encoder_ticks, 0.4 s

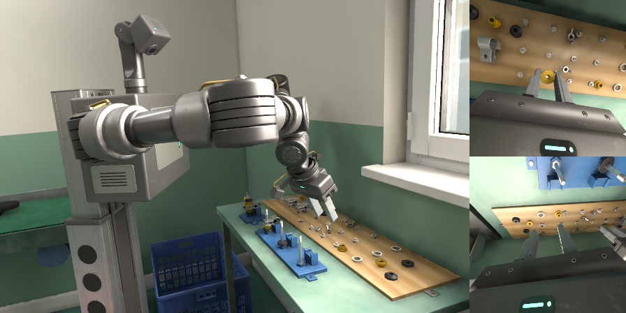R joints 96 29 -97 111 -63 -15 131, 563 -103 147, 36 30 -89, -63 77 0, 39. L joints 102 11 -118 105 -71 -15 26, 552 144 84, 34 14 -93, 40 -92 1, 27. Torso joints 676. Base. Camera 481 -899 455, -17 97 -19, 98 16 -7
3144,2375,942,3308,1328,1880,3534,39,3214,2179,702,3248,1236,1881,2348,27,676,0,0,2048

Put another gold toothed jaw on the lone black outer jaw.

3102,2299,909,2981,1401,2004,3273,39,3281,2046,696,3316,1240,1937,2502,0,676,0,0,2048
